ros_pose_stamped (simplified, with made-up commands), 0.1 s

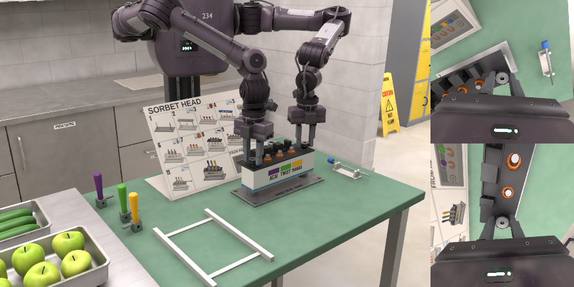R 477 52 126, 0 -1 -100, 87 50 0, 32. L 422 263 126, 0 -1 -100, 25 97 -1, 30. Base. Camera 1497 -428 604, -88 31 -36, 34 94 -2
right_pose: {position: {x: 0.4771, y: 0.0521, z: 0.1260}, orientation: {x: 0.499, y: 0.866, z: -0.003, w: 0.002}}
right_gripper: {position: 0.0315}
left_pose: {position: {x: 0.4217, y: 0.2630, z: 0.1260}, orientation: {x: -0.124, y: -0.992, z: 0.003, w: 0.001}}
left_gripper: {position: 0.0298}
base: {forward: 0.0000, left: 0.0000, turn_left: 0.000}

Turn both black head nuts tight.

right_pose: {position: {x: 0.4760, y: 0.0515, z: 0.1251}, orientation: {x: 0.691, y: 0.723, z: -0.004, w: 0.002}}
right_gripper: {position: 0.0182}
left_pose: {position: {x: 0.4217, y: 0.2638, z: 0.1260}, orientation: {x: -0.352, y: -0.936, z: 0.000, w: 0.000}}
left_gripper: {position: 0.0178}
base: {forward: 0.0000, left: 0.0001, turn_left: 0.001}
